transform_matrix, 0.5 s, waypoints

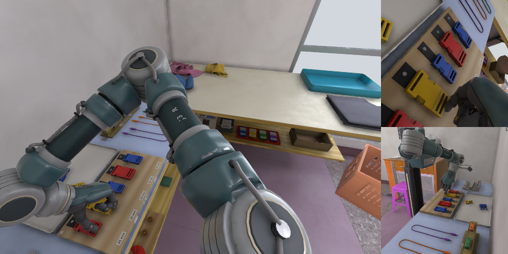R 382 -131 37, -30 14 -94, 15 -97 -19, 32, tips 14 15 124, 13 80 126, 7 44 74, -10 40 66, -22 39 59. Camera 85 -78 510, 36 -67 -65, -88 -47 0
matrix: 0.941 0.149 -0.305 0.382 0.199 -0.970 0.139 -0.131 -0.275 -0.191 -0.942 0.037; gripper: 0.032; thumb: 0.014 0.015 0.124; index: 0.013 0.080 0.126; middle: 0.007 0.044 0.074; ring: -0.010 0.040 0.066; little: -0.022 0.039 0.059

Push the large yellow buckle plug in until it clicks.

matrix: 0.941 0.183 -0.285 0.358 0.230 -0.963 0.139 -0.138 -0.249 -0.196 -0.948 0.087; gripper: 0.033; thumb: 0.015 0.013 0.124; index: 0.017 0.079 0.126; middle: 0.007 0.044 0.073; little: -0.021 0.039 0.059
